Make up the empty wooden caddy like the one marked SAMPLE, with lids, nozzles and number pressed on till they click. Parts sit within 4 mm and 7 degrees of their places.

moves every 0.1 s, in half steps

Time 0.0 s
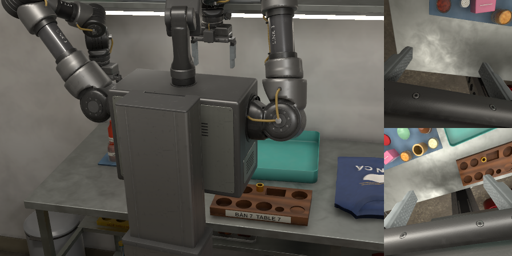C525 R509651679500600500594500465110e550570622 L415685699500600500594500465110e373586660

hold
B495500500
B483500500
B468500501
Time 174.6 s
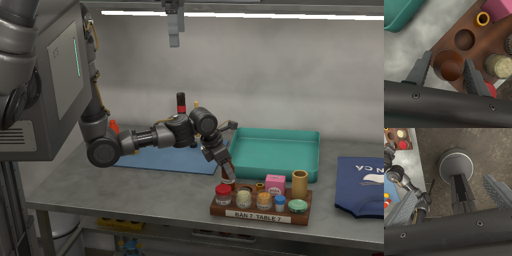C525 R487593560500600500493500400110e444513505 L518734652536593512530500405052e424692625

L500452500500498500500
L500436500500496500500
L499424506502490498497
L498414518501484496500
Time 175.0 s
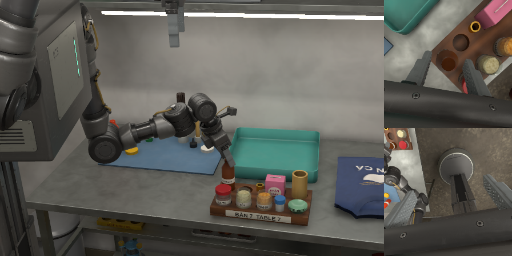C525 R487593560500600500493500400110e444513505 L518721653536592514535501406052e424691631

L495420537501476494500
L494430559501472494497
L491450578503468495500
L486468593502464498497
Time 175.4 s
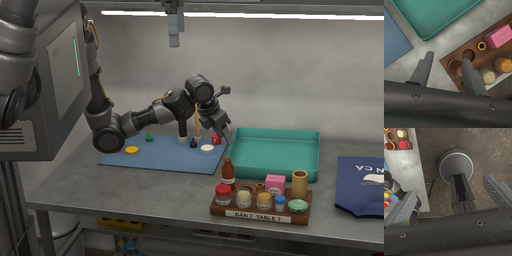C525 R487593560500600500493500400110e444513504 L516708665536591523553500415043e426689644

L484480601500462500500
L484488601500460500497
L483488599500460500500
L481488596498460502497
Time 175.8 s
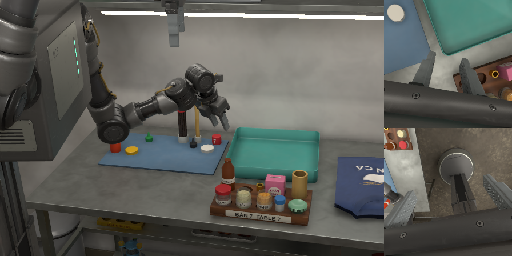C525 R487593560500600500493500400110e444513504 L513705685528591531573500432037e427686653

L479484596496460503500
L477482596496460503497
L475482594496460503500
L473480595494460503497
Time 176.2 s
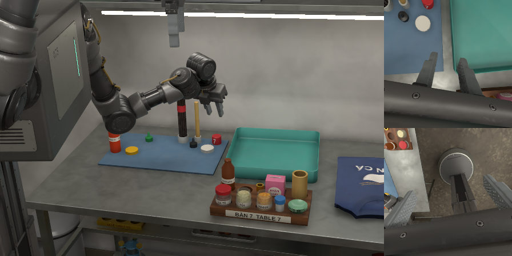C525 R487593560500600500493500400110e444513504 L508702704518592534589500455031e431682662

L471482597495460505500
L469486599494460503497
L464494602494460503500
L461502600494462501500
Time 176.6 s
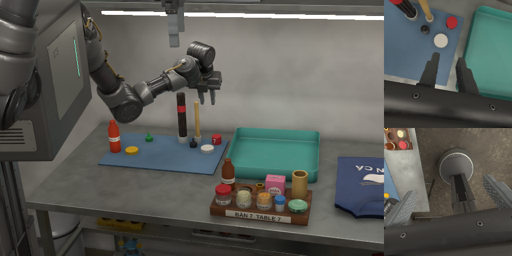C525 R487593560500600500493500400110e444513504 L502700724507594533598500481028e435676670

L459510600494462501500
L459516598494464501500
L462518588494468501500
L466520573496472499497
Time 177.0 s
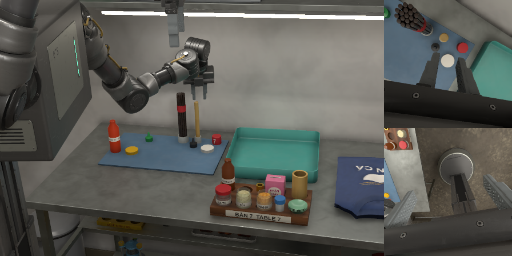C525 R487593560500600500493500400110e444512504 L494703742499596529600500505028e440670676

L474518558496478499500
L481514539496484501500
L489508522496492501500
hold
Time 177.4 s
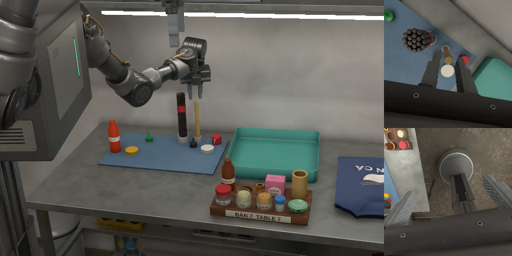C525 R487593560500600500493500400110e444513504 L491706750496597526599500514025e443667679

hold
L500500498
hold
hold
L500500500
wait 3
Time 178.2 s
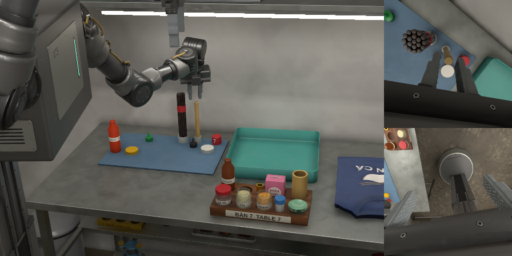C525 R487593560500600500493500400110e444513505 L491706750497597526599500514025e443667679

L502508500
L506518501
L504528501
L502532502
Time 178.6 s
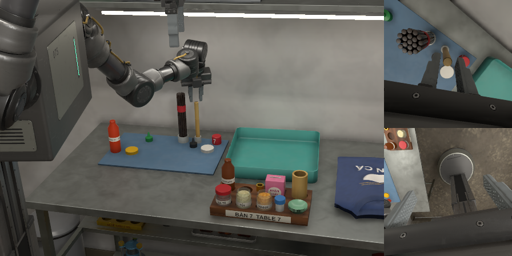C525 R487593560500600500493500400110e444513505 L492709750496597526599500514025e445667678

L500542500
L500548498
L500546498
L500536500
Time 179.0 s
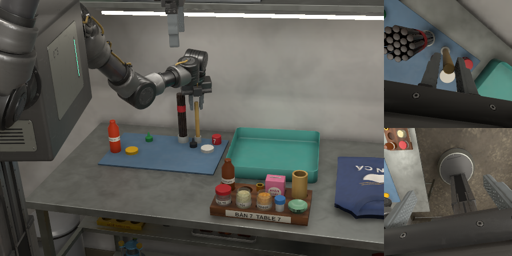C525 R487593560500600500493500400110e444513504 L492718750496597526599500514025e446668676

L500520500
L500512500
hold
hold
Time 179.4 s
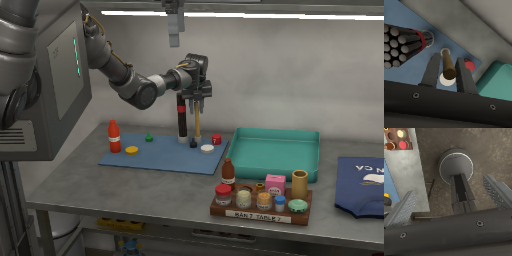C525 R487593560500600500493500400110e444513504 L492722750496597526599500514025e447668675

hold
L500500498500500500487
hold
L500500500
hold
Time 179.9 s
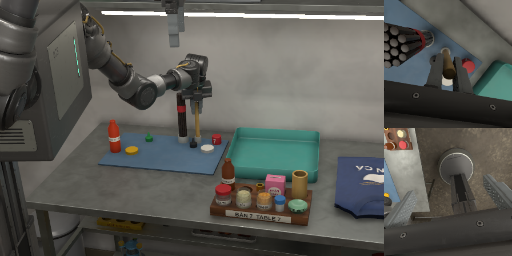C525 R487593560500600500493500400110e444513504 L492722750496597526599500514015e447668675

hold
hold
L500498500500500500497
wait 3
L500482498502500500494
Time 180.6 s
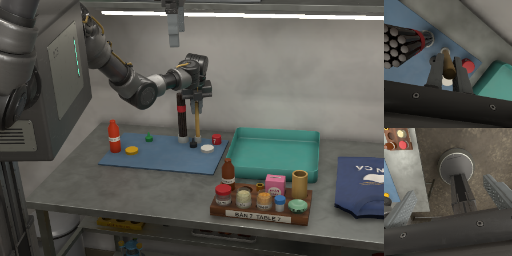C525 R487593560500600500493500400110e444513505 L492721750496597526599500514015e447668676

L500462498
L502448498502502500494
L507444493502506502504
L521448477504512501500
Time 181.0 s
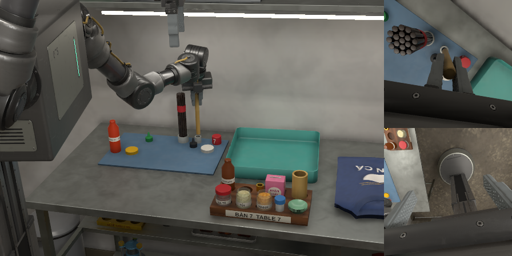C525 R487593560500600500493500400110e444513505 L493711749497596528599500512015e445668677

L538454456504520501500
L556462434504528499500
L567468418504532499500
L570476408504536499500
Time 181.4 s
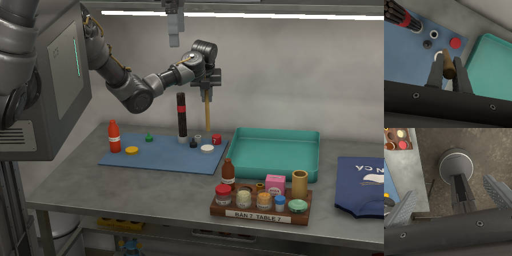C525 R487593560500600500493500400110e444513505 L504704736502595531600500493015e444670674

L569484402502538500500
L565490398502538500500
L562492395500538500500
L555496389500538500500
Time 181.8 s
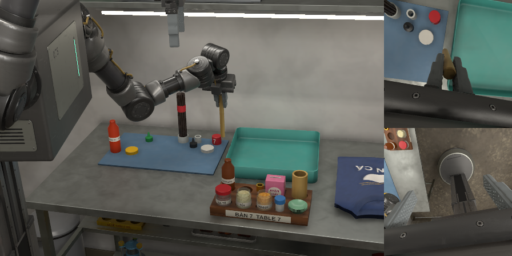C525 R487593560500600500493500400110e444513505 L517702715510595531594501467015e445674668

L549498388500536498500
L543502385500536498500
L540504383500534500500
L540508383500534500500
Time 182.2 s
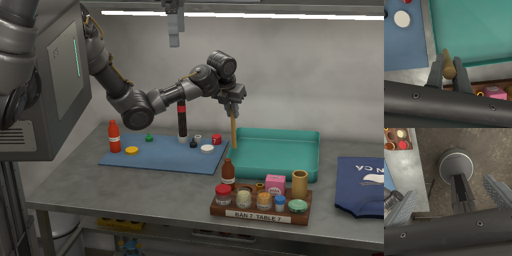C525 R487593560500600500493500400110e444513505 L525702693517594528584501445015e446678660

L540510383500532500500
L541510385498532500500
L543510385498530500500
L545510389496528503500
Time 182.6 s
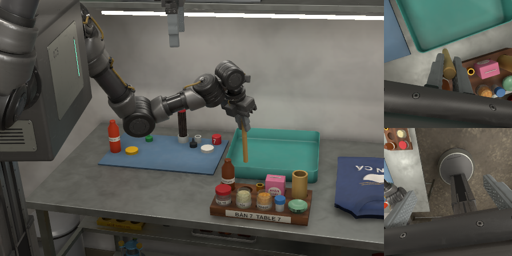C525 R487593560500600500493500400110e444513505 L533705670523595523570501429015e449680652

L546512391496526503500
L541512403496524503500
L537512418496520503500
L526512440495516505500
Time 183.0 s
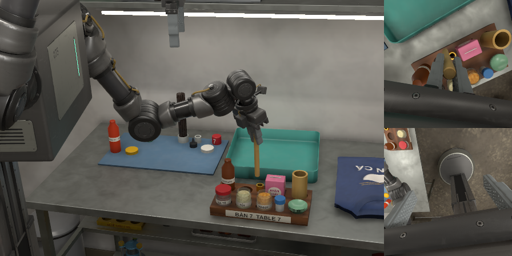C525 R487593560500600500493500400110e444513505 L541707652523596517558500419015e455680643

L518512455495512507500
L509510477
hold
hold
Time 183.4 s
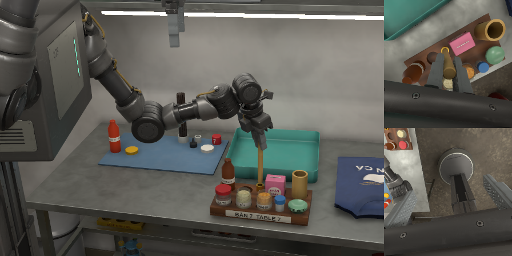C525 R487593560500600500493500400110e444513505 L543709647521597515555500417015e458679639

hold
hold
L498504498
L498510498
L498516498
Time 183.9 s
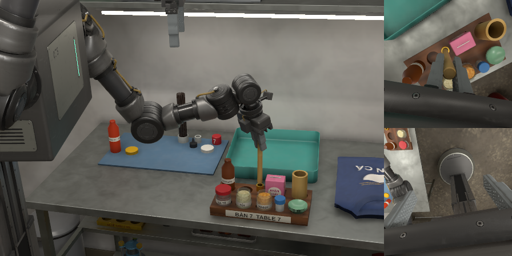C525 R487593560500600500493500400110e444513504 L543709647521597515555500417015e457679639

L500516498
L500514500
L500508500
L500504500
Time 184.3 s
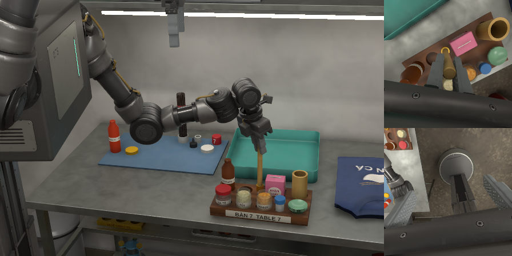C525 R487593560500600500493500400110e444513504 L543712647522597514555500417015e456680638

hold
hold
hold
L500506500
L500516500
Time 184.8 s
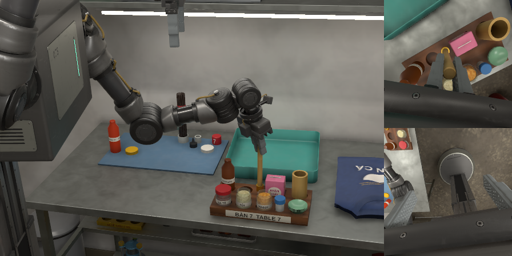C525 R487593560500600500493500400110e444513504 L543713647522597515555500417015e456680638

L500528500
L500534500
L498536498
L498530498
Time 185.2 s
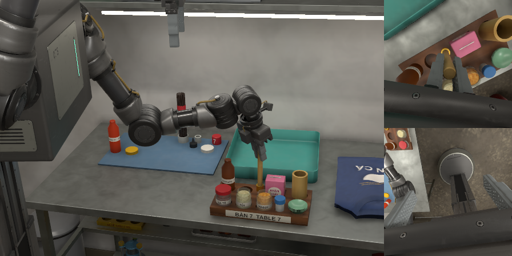C525 R487593560500600500493500400110e444513504 L543719647521597515555500417015e455681636

L498520500
L500510500
hold
L500502500
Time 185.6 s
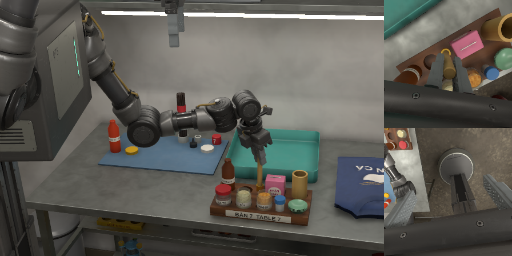C525 R487593560500600500493500400110e444512505 L543722647522596515555500417015e455681636

hold
hold
L500502500500500500511
hold
hold
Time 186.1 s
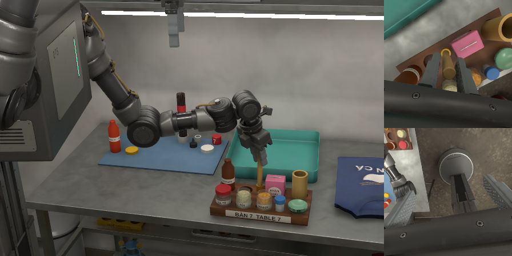C525 R487593560500600500493500400110e444513504 L543722647522597515555500417026e455681636

hold
L500488500
L500472500
L500452500
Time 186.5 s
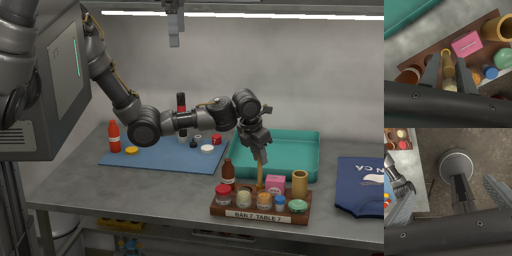C525 R487593560500600500493500400110e444513505 L543720647522597515555500417026e455681636

L500438500
L500434500
L500442502502500498500
L498456514503500494518
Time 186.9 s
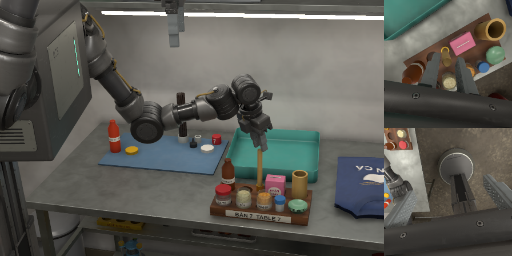C525 R487593560500600500493500400110e444513505 L543708647522596515555500417026e457679639

L495470535505500491500
L488480558507498491500
L483486581507498491500
L475492596507498491500
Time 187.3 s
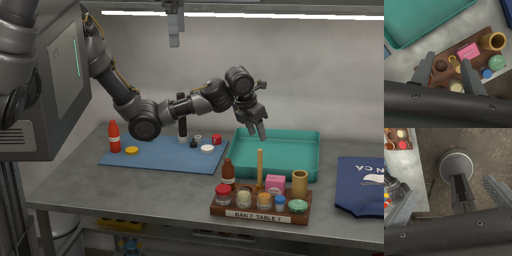C525 R487593560500600500493500400110e444513504 L541703657528594519556500417044e454680644

L469496609505496491500
L463498612505490493500
L459498613505486493500
L455500611505482495500
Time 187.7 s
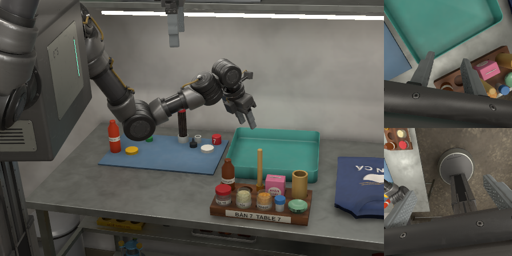C525 R487593560500600500493500400110e444513504 L534702679532592524560500420044e448682648

L448500608505478495500
L442498607504474497500
L438496605504472497500
L433496600502470498500
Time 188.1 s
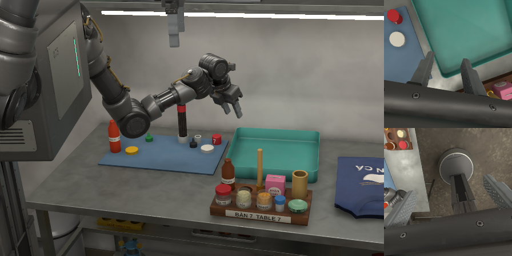C525 R487593560500600500493500400110e444513504 L523702701530590531572500431044e442682654

L427494597502470500500
L424492595502470500500
L422490593502474500500
L420490592504478499500
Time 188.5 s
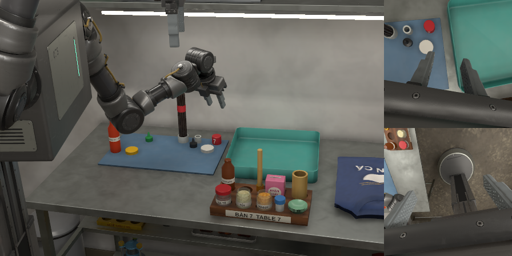C525 R487593560500600500493500400110e444513504 L509701720524590537584499447044e436681660

L419488590504482499500
L419486588504486499500
L419482586504490497500
L422482581504494497500
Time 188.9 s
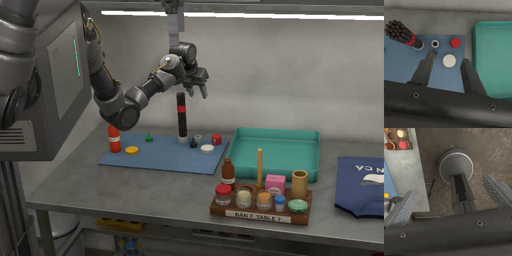C525 R487593560500600500493500400110e444513504 L493698737521589541589499455044e433680664

L428484577506498499500
L438486565506500499500
L449490553506502499500
L466502535
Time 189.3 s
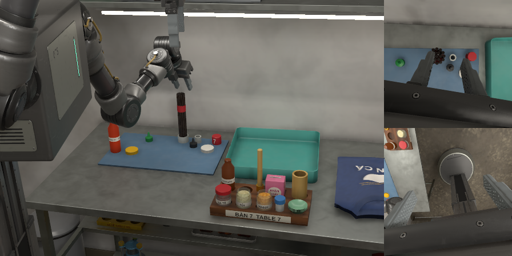C525 R487593560500600500493500400110e444513504 L480695751522587544590500455044e434679665

L482518519
L495522505502500500500
L500514500
hold
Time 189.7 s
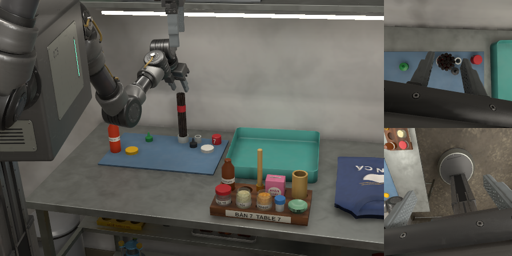C525 R487593560500600500493500400110e444513504 L478699753522587544589500455044e434680664

hold
hold
L498508498
L498518498
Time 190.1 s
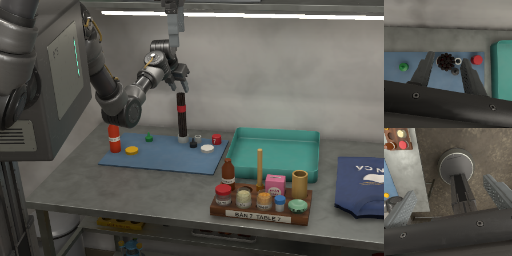C525 R487593560500600500493500400110e444512505 L478700753522587545589500455044e434680664

L498534498
L500542500
L500558500
L500566500
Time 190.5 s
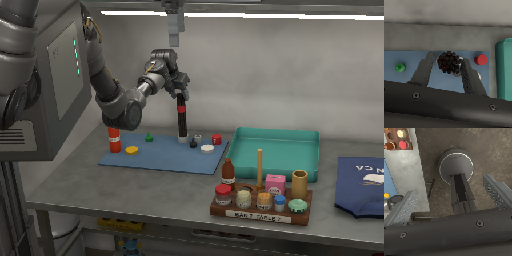C525 R487593560500600500493500400110e444513505 L478709753522587544589500455044e435681661

L500560498
L500546498
L498530500
L500518500
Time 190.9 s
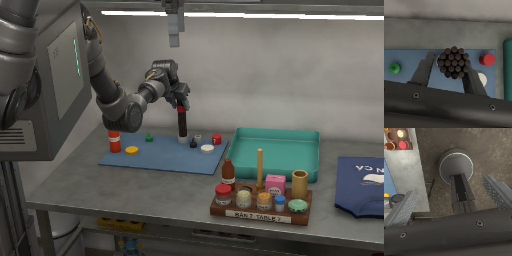C525 R487593560500600500493500400110e444513504 L478718753522587545589500455044e436682658

hold
hold
hold
L498500500500500500487
hold
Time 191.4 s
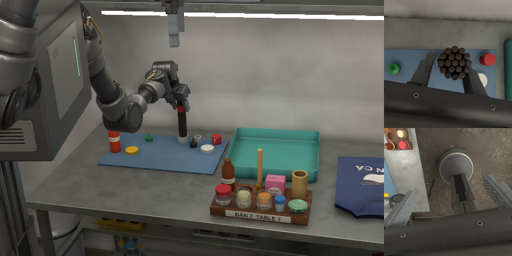C525 R487593560500600500493500400110e444513504 L478719753522587545589500455040e436682658

hold
hold
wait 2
L500480500500500500496
L502462498
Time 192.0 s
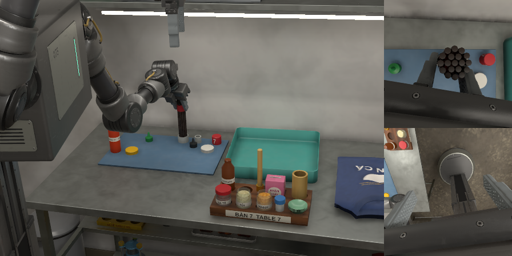C525 R487593560500600500493500400110e444513505 L478717753522587545589500455033e436682658

L504450497
L505452491
L517456475502504500500
L530460457502506500500
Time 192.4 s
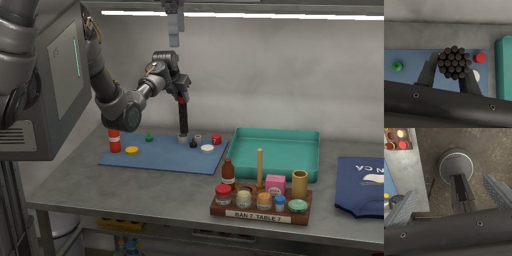C525 R487593560500600500493500400110e444513505 L480708750523586545589500454033e434682660

L548464439502508498500
L558462425500510498500
L569462412500514500500
L570464408500516500500
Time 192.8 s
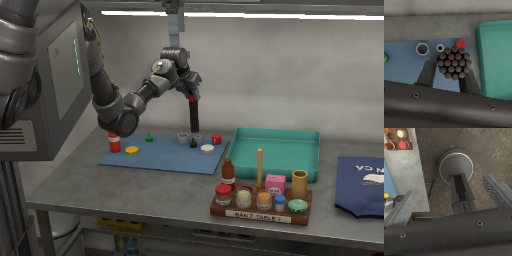C525 R487593560500600500493500400110e444513505 L492700735526586543585500447033e432683657

L574466405500520500500
L574470405500522498500
L576472405500524500500
L578476405500524500500
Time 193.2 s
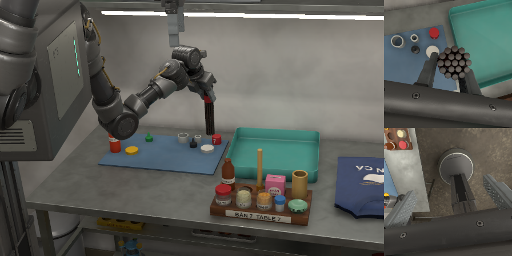C525 R487593560500600500493500400110e444513505 L506695717533586539576501436033e432684655

L579478402500528500500
L579480402500530498500
L579482402500532498500
L579486402498532500500
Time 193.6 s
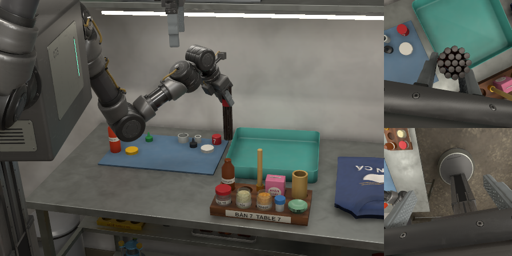C525 R487593560500600500493500400110e444513505 L522691697540586532562500422033e439684651

L579488402498534500500
L579490402500534500500
L581490402500532500500
L580492404500530500500
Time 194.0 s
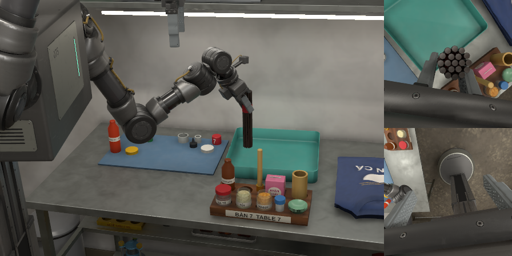C525 R487593560500600500493500400110e444513505 L538690678545586522543500410033e448682644

L582494404500530500500
L580496404500530498500
L582494404500528498500
L580496406498526500500
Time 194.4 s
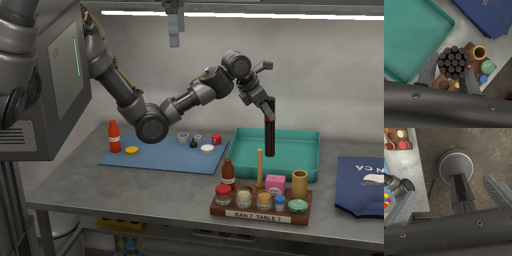C525 R487593560500600500493500400110e444512505 L554689659549586513525500403033e459679636

L579496410500524500500
L577496413500522500500
L570496422500518500500
L558498436500514500500
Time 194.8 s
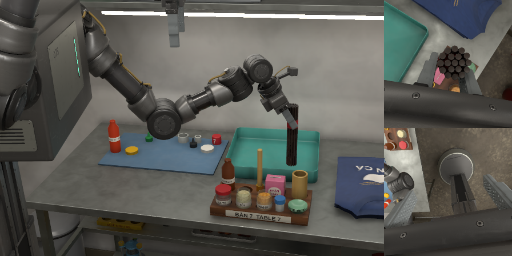C525 R487593560500600500493500400110e444512505 L569689643550587506510501401033e469673630

L542502454500510500500
L526508470498506500500
L512506484498504500500
hold
